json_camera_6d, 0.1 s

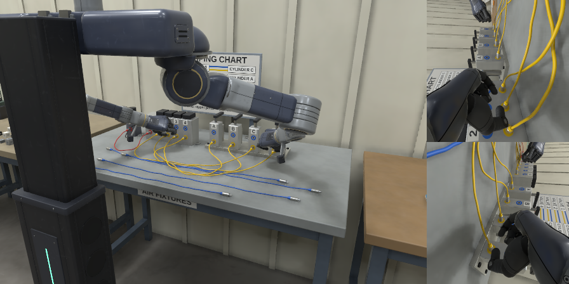R 243 34 1293, 34 38 86, -89 -16 43, 14, tips 17 26 107, 17 66 108, 7 44 74, -10 40 65, -21 39 60. L -206 -35 1481, 40 38 83, -91 7 41, 13, tips 17 -26 107, 18 -66 107, 6 -43 74, -10 -40 66, -21 -39 59. Base. Camera 1366, 0 -94 -33
{"right": {"position": [0.243, 0.034, 1.293], "rotation": [-0.305, 0.909, -0.284, -0.889, -0.165, 0.427], "gripper": 0.014, "thumb": [0.017, 0.026, 0.107], "index": [0.017, 0.066, 0.108], "middle": [0.007, 0.044, 0.074], "ring": [-0.010, 0.040, 0.065], "little": [-0.021, 0.039, 0.060]}, "left": {"position": [-0.206, -0.035, 1.481], "rotation": [-0.095, 0.920, -0.379, -0.911, 0.074, 0.407], "gripper": 0.013, "thumb": [0.017, -0.026, 0.107], "index": [0.018, -0.066, 0.107], "middle": [0.006, -0.043, 0.074], "ring": [-0.010, -0.040, 0.066], "little": [-0.021, -0.039, 0.059]}, "base": [0.000, 0.000, 0.000]}

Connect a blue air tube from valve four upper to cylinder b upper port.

{"right": {"position": [0.242, 0.033, 1.273], "rotation": [-0.388, 0.889, -0.242, -0.825, -0.218, 0.522], "gripper": 0.013, "thumb": [0.017, 0.027, 0.106], "index": [0.017, 0.066, 0.108], "middle": [0.007, 0.044, 0.075], "ring": [-0.010, 0.040, 0.066], "little": [-0.021, 0.039, 0.060]}, "left": {"position": [-0.228, -0.040, 1.470], "rotation": [-0.017, 0.916, -0.401, -0.944, 0.116, 0.307], "gripper": 0.012, "thumb": [0.017, -0.028, 0.107], "index": [0.017, -0.066, 0.107], "middle": [0.006, -0.043, 0.073], "ring": [-0.010, -0.040, 0.066], "little": [-0.020, -0.039, 0.058]}, "base": [0.000, 0.000, 0.000]}
